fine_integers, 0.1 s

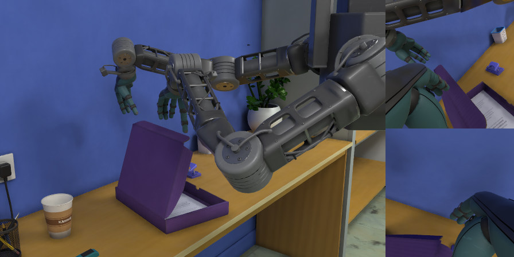R 655 -326 1069, -30 -1 -95, 47 -87 -14, 96, tips 15 -12 123, 21 105 124, 4 106 125, -13 107 122. L 477 -118 1080, -1 -18 -98, -47 87 -16, 96, tips 15 13 123, 21 -106 124, 4 -106 126, -12 -106 122. Base. Camera 368 1159 1374, 5 -97 -24, -100 -5 -1
65486,-32550,106878,-29378,-7707,4505,9600,1519,-1243,12283,2142,10532,12423,407,10648,12531,-1251,10681,12203,47691,-11810,107968,7410,-29821,2720,9600,1485,1251,12290,2123,-10590,12415,389,-10628,12559,-1231,-10643,12168,0,0,0

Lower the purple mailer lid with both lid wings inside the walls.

65459,-32536,106885,-29373,-7695,4521,9600,1538,-1193,12315,2138,10550,12417,382,10613,12586,-1247,10699,12197,48136,-11314,107507,8875,-28163,3436,9600,1470,1273,12358,2125,-10539,12432,383,-10646,12556,-1226,-10662,12163,-8,-8,0
